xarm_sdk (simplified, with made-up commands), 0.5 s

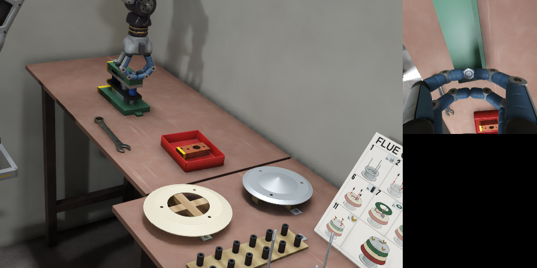R 838 40 979, 0 1 -100, 98 -19 -1, 14, tips 18 -16 131, 18 14 130, -18 7 128, -18 -7 128. Camera 25 -1435 1650, 54 71 -45, 83 -55 10
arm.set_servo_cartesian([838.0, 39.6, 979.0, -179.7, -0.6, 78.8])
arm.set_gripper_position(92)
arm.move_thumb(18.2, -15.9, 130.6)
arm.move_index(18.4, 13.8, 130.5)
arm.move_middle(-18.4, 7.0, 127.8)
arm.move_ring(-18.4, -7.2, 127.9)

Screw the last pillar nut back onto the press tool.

arm.set_servo_cartesian([822.9, 55.0, 979.1, -179.9, -0.2, 13.0])
arm.set_gripper_position(0)
arm.move_thumb(18.2, -11.0, 128.5)
arm.move_index(18.4, 5.4, 126.5)
arm.move_middle(-18.4, 5.2, 126.9)
arm.move_ring(-18.4, -6.1, 127.7)
